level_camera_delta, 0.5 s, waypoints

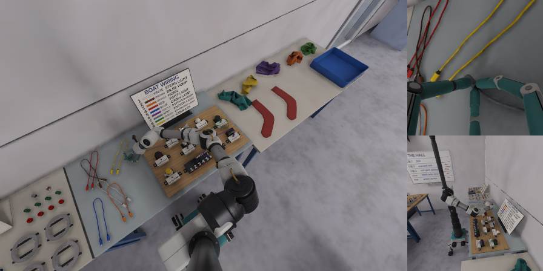R -521 1088 392, -69 71 -16, 69 71 16, 8, tips 0 -13 199, 8 4 199, -8 4 199. Base. Camera 1104, 0 89 46, 100 0 0

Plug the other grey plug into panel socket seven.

R525336451517459471493t500500500i493499498m506500498
